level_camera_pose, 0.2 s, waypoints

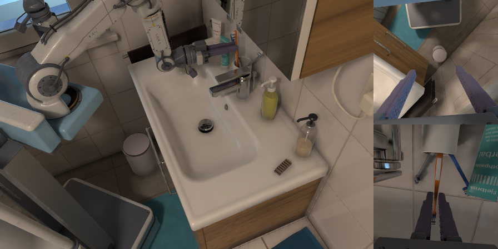R 86 657 870, 98 3 19, -19 -1 98, 11. L -514 602 854, 0 100 0, -91 0 41, 80. Camera 814, -9 77 63, 99 12 0
R522664467598503519481499598011 L372651464500600500409500541080

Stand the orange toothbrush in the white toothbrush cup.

R520669467598492519480498598000
